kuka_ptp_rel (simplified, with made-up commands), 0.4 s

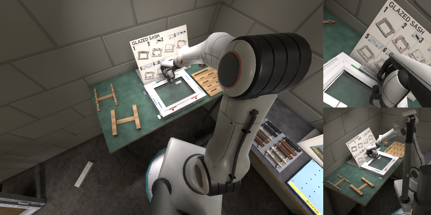R joints -26 21 109 31 24 -60, 579 329 54, -3 -3 -100, 67 74 -4, 13, tips 24 42 155, 25 90 155, 9 61 105, -14 57 94, -31 55 84. Torso joints 470. Base. Camera 3 178 698, 46 15 -87, 32 -95 0

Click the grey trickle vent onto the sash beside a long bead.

PTP_REL {A1 0.96, A2 -1.87, A3 -3.62, A4 -16.85, A5 5.54, A6 17.85}
GRIP(15.0)
SET_index({index_x 0.4, index_y 1.5, index_z -0.3})
